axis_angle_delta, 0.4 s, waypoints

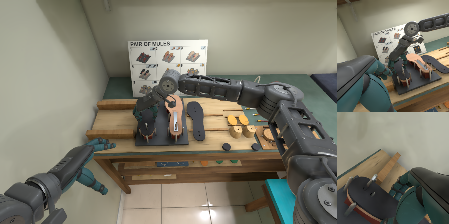R 579 -299 965, 4 -2 -100, 65 76 2, 47, tips 16 15 125, 24 78 125, 8 77 125, -10 43 55. L 437 -51 1107, -14 -39 -91, -70 69 -18, 96, tips 15 12 123, 21 -106 124, 4 -106 125, -13 -107 122. Head -46 50. Camera 213 -56 1522, 44 -46 -77, -72 -69 0

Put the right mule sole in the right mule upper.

right position: 0.0 0.0 -0.2; rotation: 0.81 -0.47 -0.34 0.2; gripper: 5.4; thumb: 0.0 -0.5 0.0; index: 0.0 0.4 0.0; middle: 0.0 0.4 0.0; ring: 0.0 -0.1 0.1
left position: 0.0 0.0 0.0
head: 0.1 0.0
